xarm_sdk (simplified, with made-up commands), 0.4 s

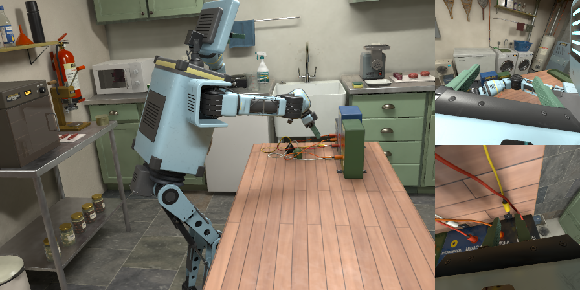R 659 -146 66, 40 -31 -86, 61 79 0, 29. L 330 46 565, 41 -91 -7, -91 -41 -9, 110. Base. Camera -562 -1629 682, 39 87 -32, 90 -43 -8
right.set_servo_cartesian([659.2, -146.4, 65.8, -179.9, 30.2, 142.6])
right.set_gripper_position(228)
left.set_servo_cartesian([329.7, 46.2, 565.3, -127.3, -83.4, -118.4])
left.set_gripper_position(850)
base.move(0.0, 0.0, 0.0)

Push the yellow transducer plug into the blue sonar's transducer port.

right.set_servo_cartesian([666.5, -152.5, 40.5, -179.9, 30.2, 142.1])
right.set_gripper_position(189)
left.set_servo_cartesian([329.8, 46.4, 565.4, -127.3, -83.4, -118.5])
base.move(-0.1, 0.0, 0.0)
